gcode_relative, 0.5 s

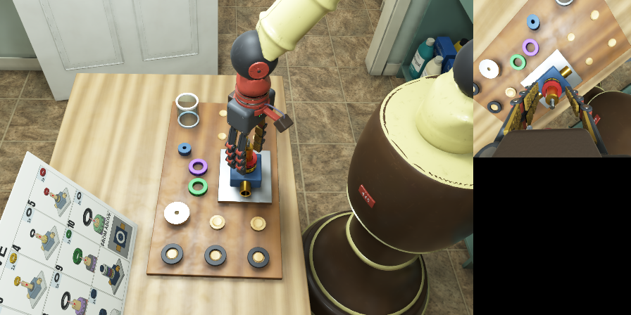R 488 -129 108, -1 0 -100, -91 -42 1, 61. Camera 777 374 864, -28 -53 -80, -91 42 4

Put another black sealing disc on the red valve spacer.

G91 G1 X0.9 Y0.3 Z30.3
